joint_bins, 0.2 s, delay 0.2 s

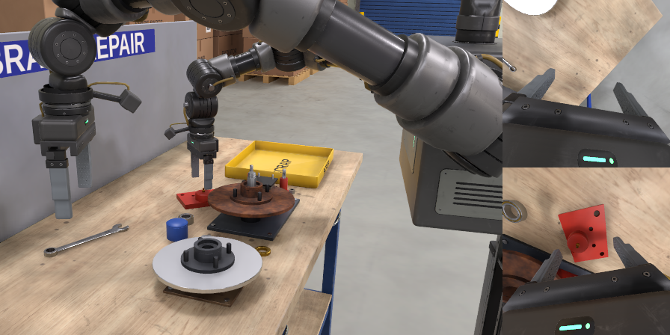R joints 98 28 -124 63 -65 20 -89, 636 -355 67, 0 0 -100, 60 -80 0, 96. L joints 123 23 -131 72 -74 37 149, 620 312 271, 0 0 -100, -27 96 0, 110. Torso joints 734. Base. Camera 234 946 544, 19 -93 -31, -98 -21 3

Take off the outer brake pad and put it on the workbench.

142 142 130 165 124 120 118 184 128 128 128 128 128 128 128 255 128 128 128 128
